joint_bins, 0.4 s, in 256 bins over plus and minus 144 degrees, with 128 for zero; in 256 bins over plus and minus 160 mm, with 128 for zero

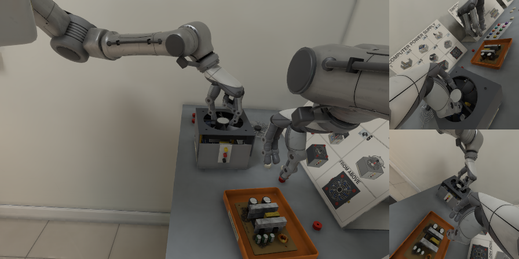R joints -10 76 -22 134 63 -41 -9, 402 -349 153, 0 0 -100, 62 79 0, 28, tips 15 28 134, 26 73 135, 7 73 135, -11 44 71. L joints 42 14 -61 97 42 -62 5, 537 -138 120, -2 -3 -100, -33 95 -2, 22, tips 14 -23 134, 19 -75 135, 7 -49 67, -11 -47 60. Torso joints 848. Base. Camera -1 -447 438, 69 52 -50, 63 -77 7

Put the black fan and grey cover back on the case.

128 128 128 128 128 128 128 70 128 128 128 128 128 128 128 128 128 128 128 128 128 128 128 126 130 129 126 18 128 128 128 128 127 128 128 128 128 128 128 128 128 128 128 128
